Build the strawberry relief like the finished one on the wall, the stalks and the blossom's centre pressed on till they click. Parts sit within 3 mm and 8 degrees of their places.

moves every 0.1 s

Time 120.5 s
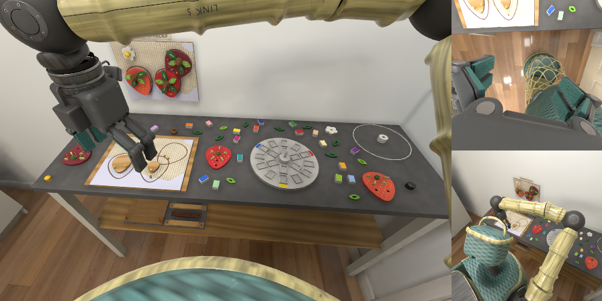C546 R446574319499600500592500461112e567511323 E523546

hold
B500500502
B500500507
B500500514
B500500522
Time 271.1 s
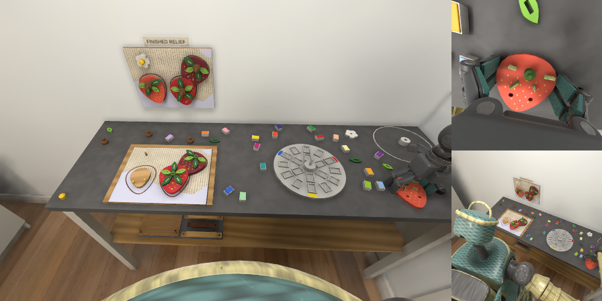C546 R653653351500600500600500491099e679595233 E492546

hold
R500496499500500500490
R500489499
R501479500
R500471500
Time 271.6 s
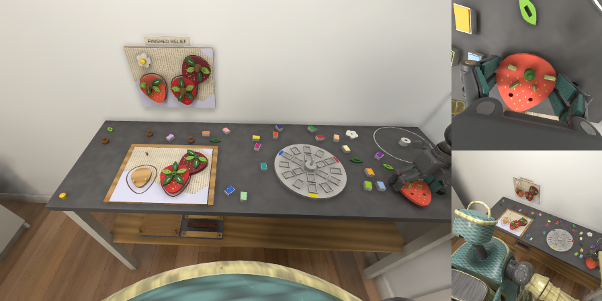C546 R654647351500600501600500491099e680595233 E492546

R494467501
R485468501
R470471503499499499500
R455476505499498500500
R440485506500497500500
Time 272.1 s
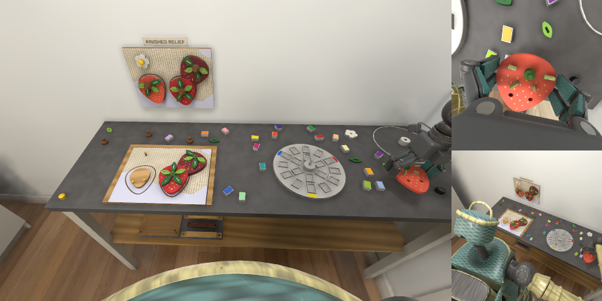C546 R637632352500600500600500493099e678592239 E492546

R431493506500497500500
R428497507500497500500
R427498508500497501500
R427500507500497501500
R429500507500497501500
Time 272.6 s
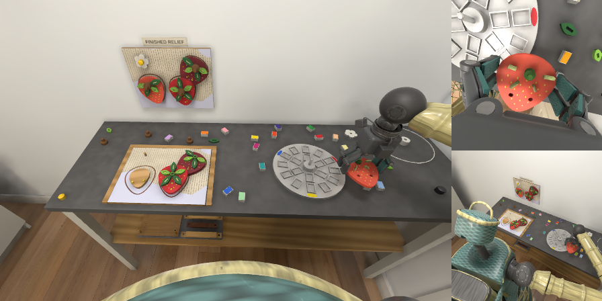C546 R599631356501600500600499498099e677580263 E492546

R430501508500497501500
R431501508500497501500
R432502508e478473560
R433502508500498502500e473476562
R432502508500497502500
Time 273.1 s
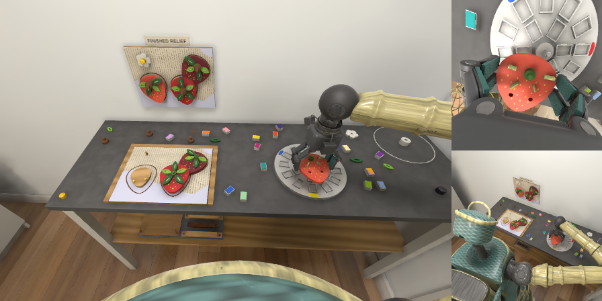C546 R563631361501600500600499503099e668563297 E492546

R429500508500497501500
R428499507500497501500
R429499507501497501500e450480560
R430500508501497501500e447484557
R430501508500497501500e442486554
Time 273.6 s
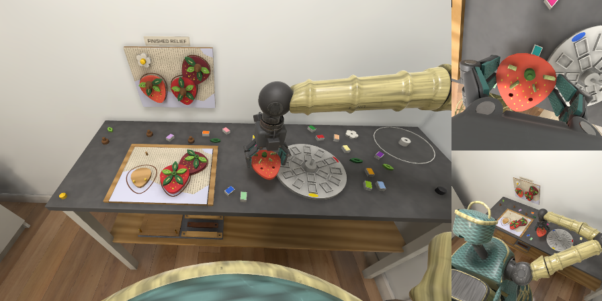C546 R529631364501600501600499508099e642550331 E492546

R428500508500497501500e438487550
R428500508500497501500e438490545
R429500508500497501500e436492540
R429500508e434495536
R429500508501498501500
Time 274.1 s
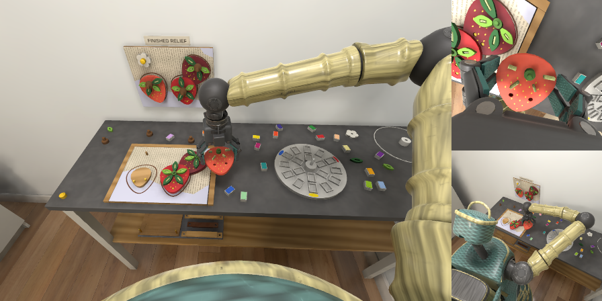C546 R491631368501600500599499513099e607545355 E492546

R428500508501497501500
R429500508500497501500
R430503508500497502500
R432510508501497502500e436512516
R436516507501497501500
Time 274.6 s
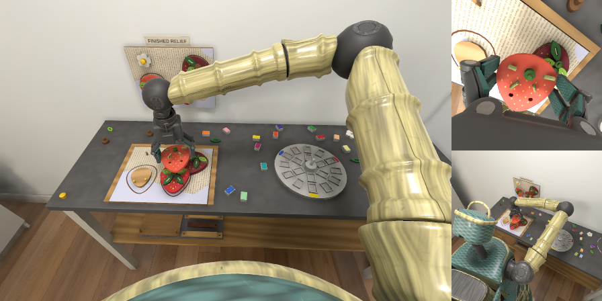C546 R450634372501600500598499519099e570546367 E492546

R447521506
R460521505501499501500
R477515503
R489508502
R496503502
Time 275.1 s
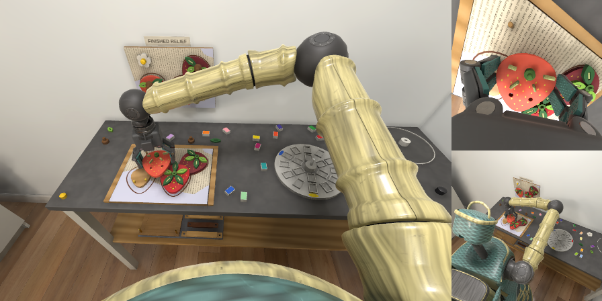C546 R435642374500600500598499520099e551552370 E492546

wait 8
R500499500
hold
hold
hold
hold
hold
hold
R493500495
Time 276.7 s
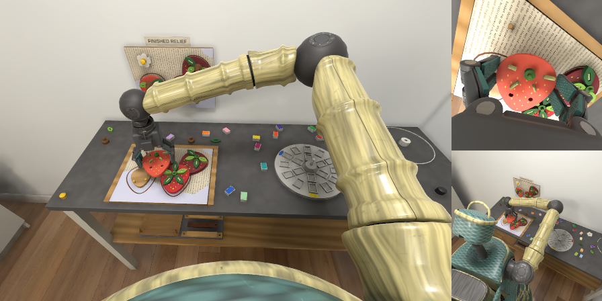C546 R435642374500600501598500520099e551552370 E492546

R485500490
R477500484500499500500
R473501480
R476501482
R482501488
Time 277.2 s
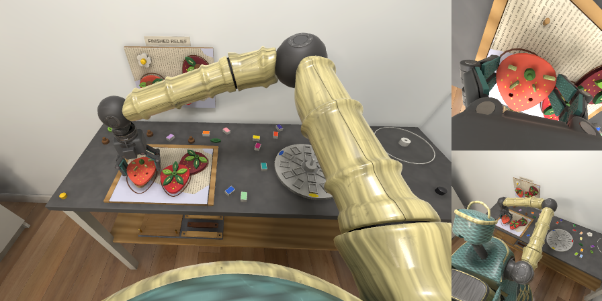C546 R423642365500600500598500521099e540552370 E492546

R491503494
R498507498
R500506499
R500503499
R500501500
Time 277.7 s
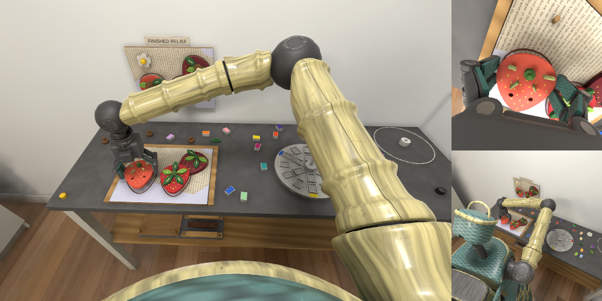C546 R421644364500600500598500521099e537553370 E492546

hold
R500500500
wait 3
R500501500
R500502500
R500503500
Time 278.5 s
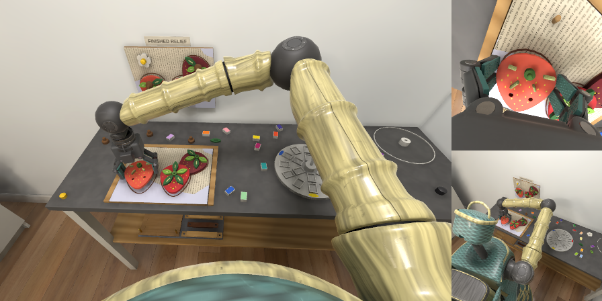C546 R421645364500600500598500521099e537554370 E492546

R500503500
R500504500
R500505499
R500505499
hold
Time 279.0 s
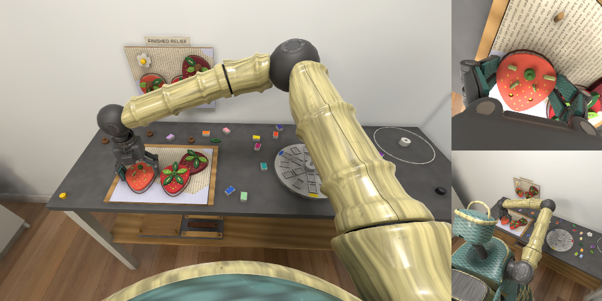C546 R422648364500600500598500521099e537555370 E492546

hold
R499501500500500500510
R499501500500500500508
hold
hold
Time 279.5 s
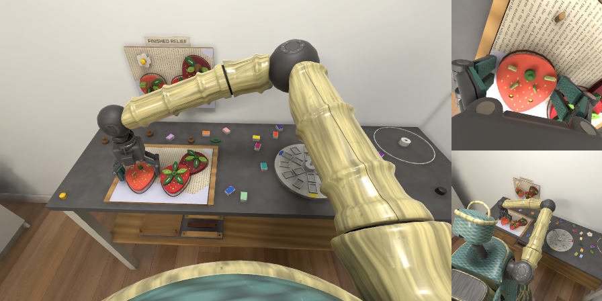C546 R421648364500600500598500521107e537555370 E492546

R500499500
R500494500
R500488500
R500479499
R502471499500501500460
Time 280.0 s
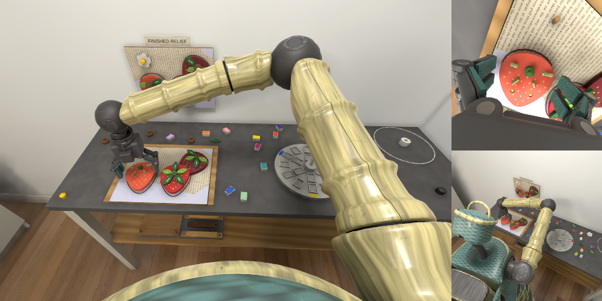C546 R421644364500600500598500521107e538553369 E492546

R509468500500503500460
R518470501500505500460
R535476502500511500460
R551485501500516499466
R562492502499519500500
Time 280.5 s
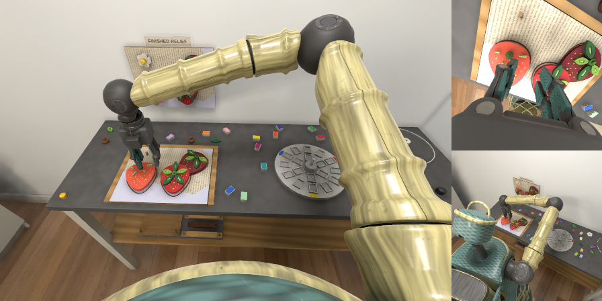C546 R433630365500600501600500509044e553542368 E492546

R567498502499521500500e565494493
R568500502499522499500e566496490
R569501502500522499500e566496486
R569500502500522500500
R568500502500522500500
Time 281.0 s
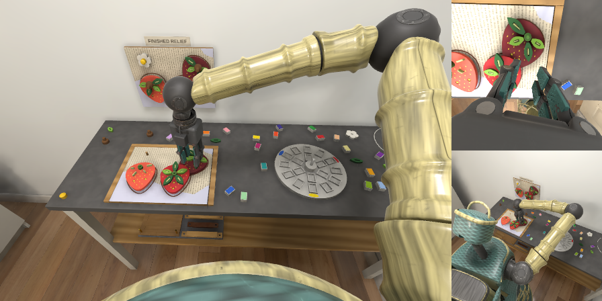C546 R469628366499600501595501470034e589539361 E492546

R569501502499522499500
R568500502499521499500e564504471
R568500502499521499500
R569501501500522499500
R569500502500522499500
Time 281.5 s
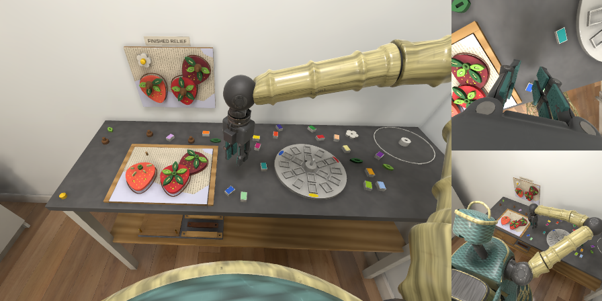C546 R506628367499600500575501434034e625541343 E492546

R568500502500522499500e558513456
R568500502499522499500e556517453
R569501502499522499500e553519450
R569500502500521499500e548520448
R568500502500521499500e544523447
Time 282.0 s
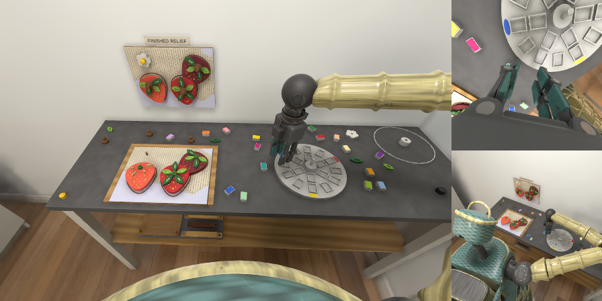C546 R547628368499600500540500408034e654550317 E492546

R568500502500522499500
R569501502500522499500
R569501502500522499500
R568501502500522499500
R568500503500522499500
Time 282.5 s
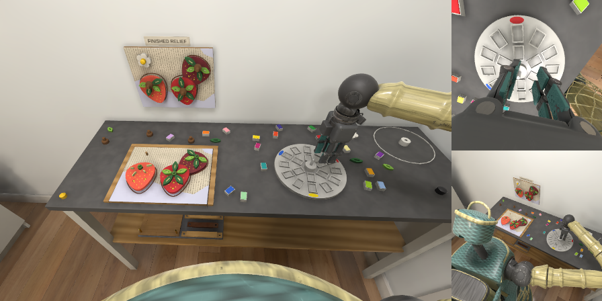C546 R584628369499600501500501400034e673565287 E492546

R569500502499522499500
R569500502499522499500
R568501502500522498500
R567500502500521498500
R565500502500520499500
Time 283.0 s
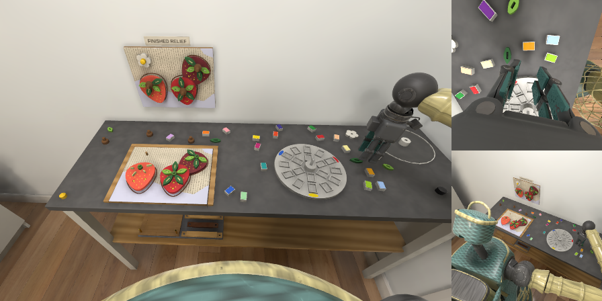C546 R621628370499600500460500408034e679580265 E492546

R561501502500519499500
R555503502500517499500
R545511502500514498500
R535519501500512498500
R525522501500509499500
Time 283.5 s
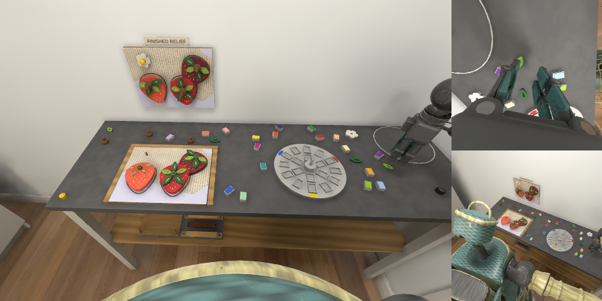C546 R647633371499600500435499424034e679587255 E492546

R517521501500506499500
R508514500
R502507500500501499500
hold
hold
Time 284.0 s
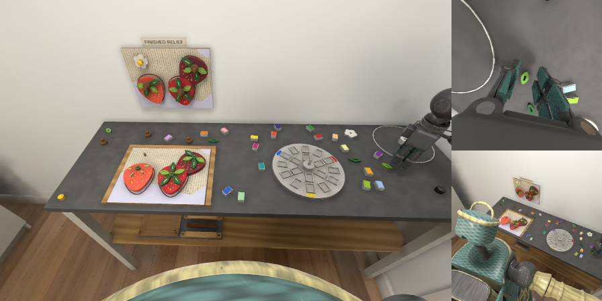C546 R650641371499600500431499428034e676588254 E492546

hold
hold
hold
hold
hold
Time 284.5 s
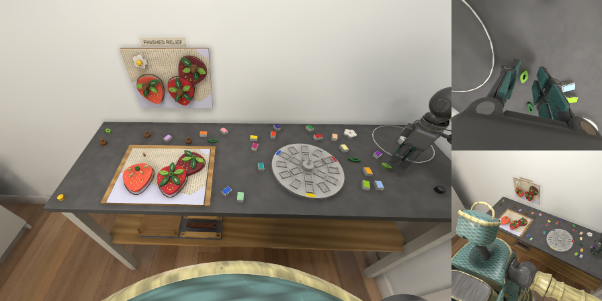C546 R649640371500600500431500428034e676588254 E492546

hold
hold
hold
R500502499
R501503499
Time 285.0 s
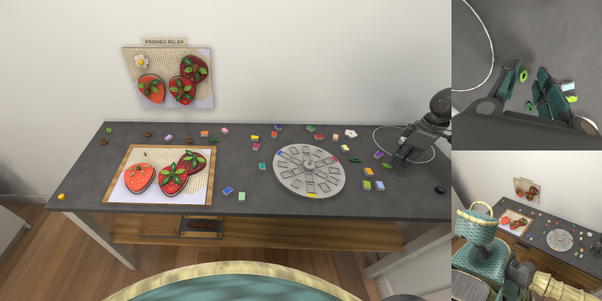C546 R650640371500600500431500428034e678588254 E492546

hold
hold
hold
R500502500
R500502500
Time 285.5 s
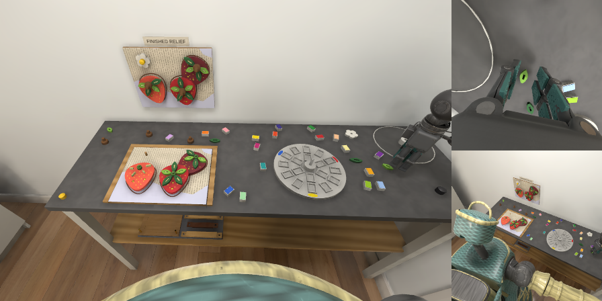C546 R652641371500600500431500428034e679588254 E492546

R500503500
R500505500
R500506500e500498500
R500506500e500498500
R499507500e500499500
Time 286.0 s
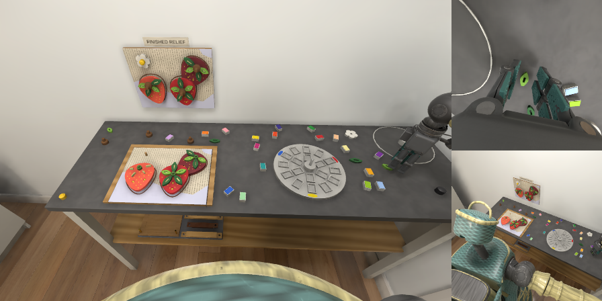C546 R652644371500600500431500428034e679588254 E492546

R499507500e500500500
R499507500500501500500e500500500
R498507500e500501500
R498507500e500501500
R498506500e500500500
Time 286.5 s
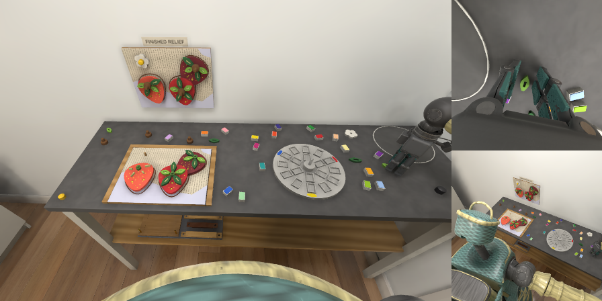C546 R651648371500600500430499428034e678587254 E492546

R498505500e500500500
R498504499e500499500
R498503499
R498502500
R499502500
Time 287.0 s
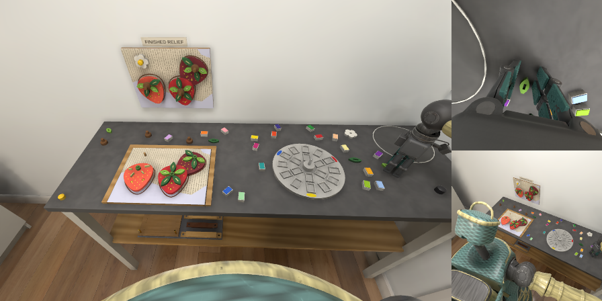C546 R651650371500600500430500428035e677587254 E492546

hold
hold
R499502500500500500477
hold
hold
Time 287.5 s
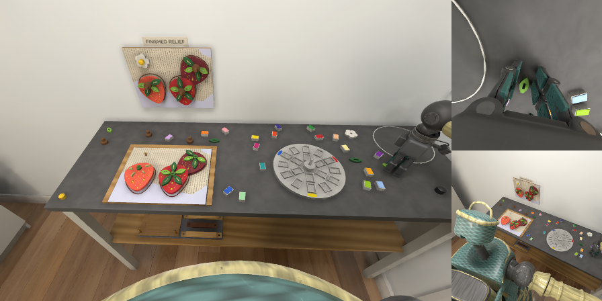C546 R652650371500600500430500428021e678587254 E492546

hold
hold
hold
R501501500500500500493
hold
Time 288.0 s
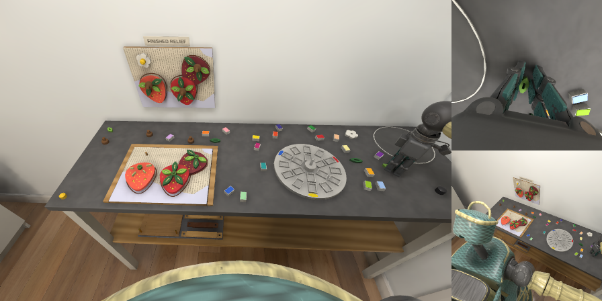C546 R653650371500600500430500428018e680587254 E492546

hold
hold
hold
R500496499
R500489499
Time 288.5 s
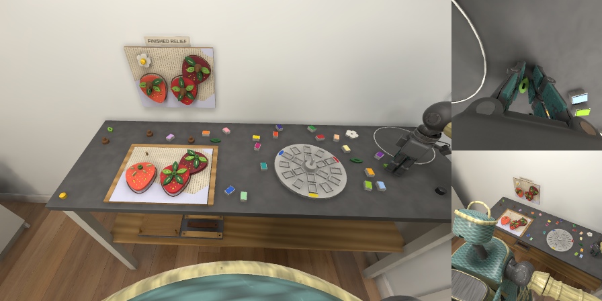C546 R654650371500600500430500428018e680587254 E492546

R499478500
R498470500
R493466499
R485466499
R470470499
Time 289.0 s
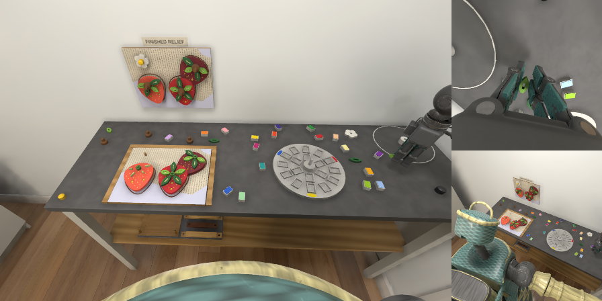C546 R649635371500600501430500428018e677587254 E492546

R456476497
R441484497
R431492497
R426498497
R425500496
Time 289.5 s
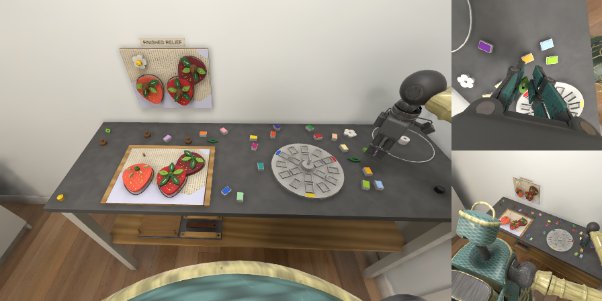C546 R616628369501600500430501428018e674579265 E492546

R426500496500499501500
R427500497
R428502497
R430503497e483475542
R431503497e478476547
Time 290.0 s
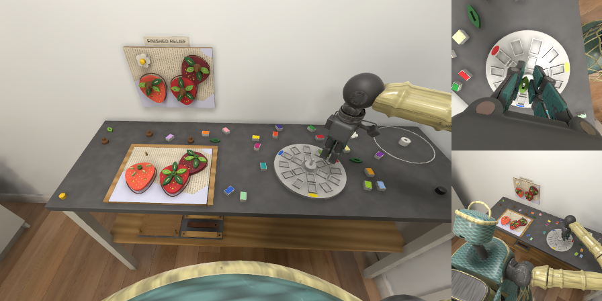C546 R581627367502600500431501428018e672562290 E492546

R434503498e472474551
R432503498e467472554
R427500497e460472556
R425499496e453474557
R426499496e448477555
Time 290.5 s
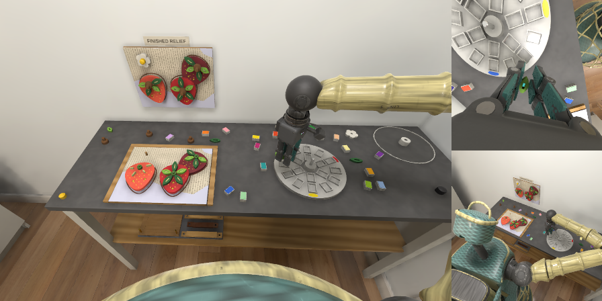C546 R542628365501600500431501428018e651547320 E492546

R428500497500499501500e444479553
R429501498e440482550
R427500498e437484546
R425500497e434488543
R426500497e433489538
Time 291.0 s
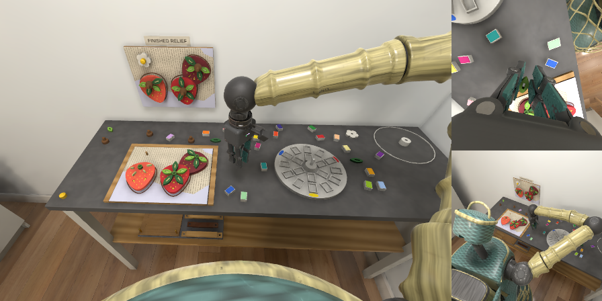C546 R508628364501600500432501427018e618537347 E492546

R427501497e431493534
R427500497e430495529
R426500497e429496524
R426500497e429499520
R427502497e429502516
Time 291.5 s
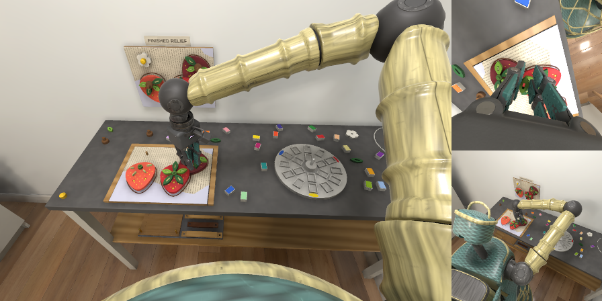C546 R464628361501600499432500427018e579534362 E492546

R429507497e432506513
R433514497
R445518499
R459519499
R476513500
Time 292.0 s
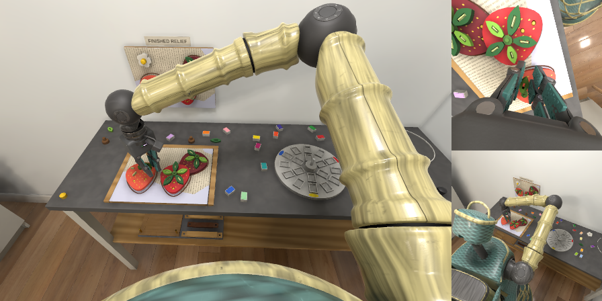C546 R433635359501600499432500427018e547539367 E492546

R488507501501499501500
R495503501
hold
hold
hold
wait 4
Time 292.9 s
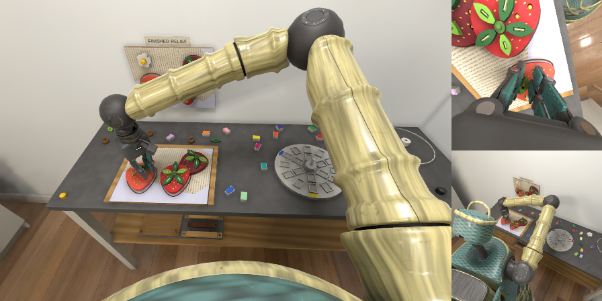C546 R430637360500600500432500427018e543540367 E492546

hold
R500499500
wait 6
R499501500
R499504501500501500500
R499506501
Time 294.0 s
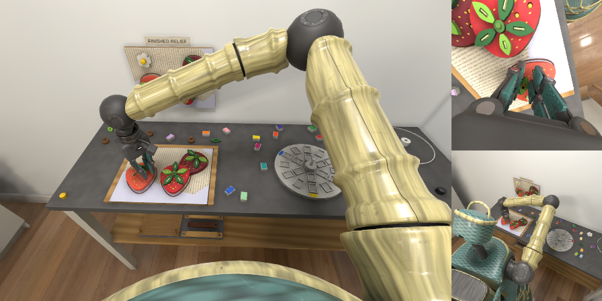C546 R429638360500600500432500427018e543540367 E492546

R500506500
R500505500
R500504500
R500504500
R500504499
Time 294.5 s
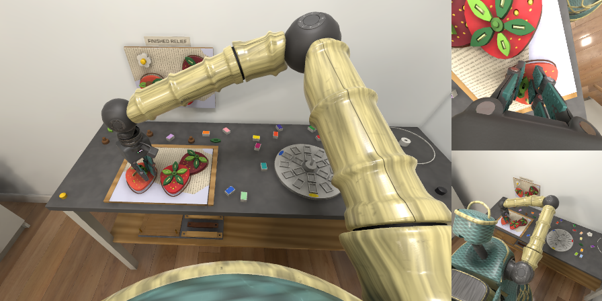C546 R429641360500600500431500427018e542542367 E492546

R500504499
R500504500
hold
hold
hold
R499500499500500500510
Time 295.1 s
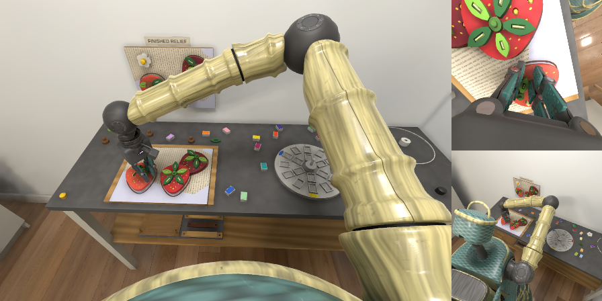C546 R429642360500600500432500427018e542543368 E492546

R499500500500500500505
R500500500
hold
hold
hold
R500497500
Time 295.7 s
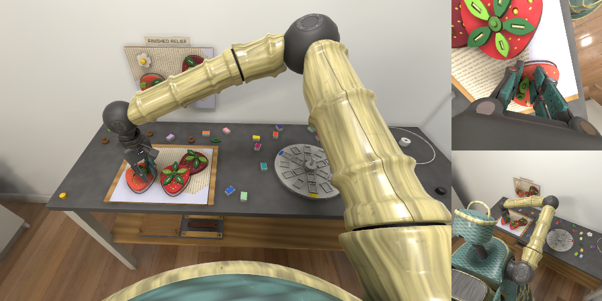C546 R429642360500600500432500427023e542543368 E492546

R500492500
R500484499
R500475499
R504473501500502500514
R512477502500505500500
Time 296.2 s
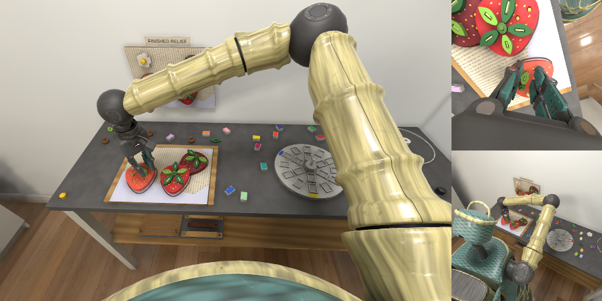C546 R430633360500600500431500428024e545537366 E492546

R527485504500510500500e529491498
R544493505500517500500
R558498508500522500500
R565499509500525500500
R567500508500527500500
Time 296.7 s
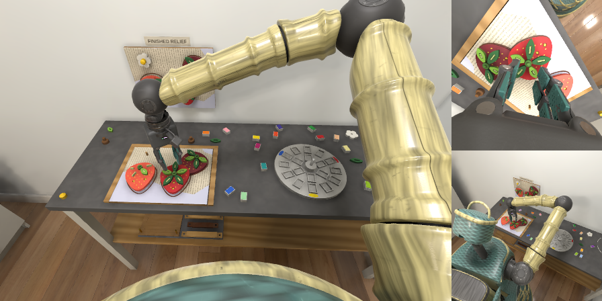C546 R451628363500600501413500450037e569531363 E492546

R568500508500527500500e565494483
R569500509499527500500e566498480
R570500509499527499500e565499477
R569499509500528499500e562498473
R568499509500528499500e561501470
